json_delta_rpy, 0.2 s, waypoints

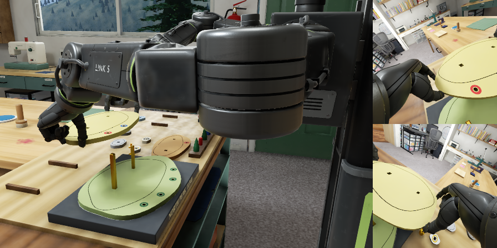R 504 79 151, -5 33 -94, 98 19 1, 44, tips 8 0 104, 12 77 105, 5 37 62, -8 34 56, -18 33 50. L 490 309 150, 3 -34 -94, -100 -2 -3, 18, tips 12 -17 105, 12 -60 105, 5 -36 62, -8 -34 55, -18 -33 50. Base. Camera 104 793 366, 28 -91 -30, -96 -29 1

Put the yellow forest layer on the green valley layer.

{"right": {"position": {"x": -0.4, "y": 4.2, "z": -0.3}, "rotation": {"roll": 0.4, "pitch": 0.0, "yaw": 0.4}, "grip": 0.37, "thumb": {"thumb_x": 8.0, "thumb_y": 16.0, "thumb_z": 1.0}, "index": {"index_x": 4.2, "index_y": -12.7, "index_z": 0.5}, "middle": {"middle_x": 0.0, "middle_y": 0.0, "middle_z": 0.6}, "ring": {"ring_x": 0.4, "ring_y": 0.1, "ring_z": -0.7}, "little": {"little_x": 0.2, "little_y": 0.2, "little_z": 0.7}}, "left": {"position": {"x": 1.3, "y": -5.4, "z": -0.3}, "rotation": {"roll": -0.3, "pitch": 0.0, "yaw": 0.0}, "grip": 0.04, "thumb": {"thumb_x": 14.8, "thumb_y": -16.1, "thumb_z": -4.0}, "index": {"index_x": 2.2, "index_y": 12.1, "index_z": -2.6}, "middle": {"middle_x": 0.0, "middle_y": 0.0, "middle_z": 0.1}, "ring": {"ring_x": -0.1, "ring_y": -0.1, "ring_z": -0.4}, "little": {"little_x": 0.2, "little_y": 0.0, "little_z": 0.1}}, "base": {"forward": -5.3, "left": 3.5, "turn_left": 0.0}}
